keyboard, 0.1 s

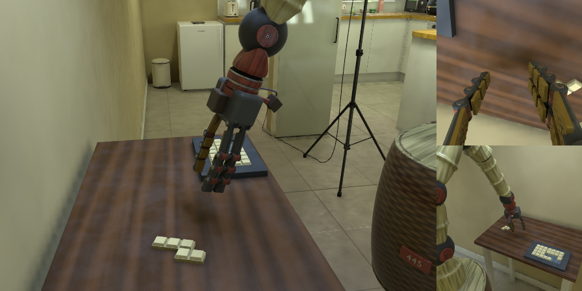R -24 329 652, -36 93 -1, 42 15 -90, 60. Camera 414, 0 39 92, 100 1 0

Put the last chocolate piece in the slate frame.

> a7 f3 s24 k2 e6 l3
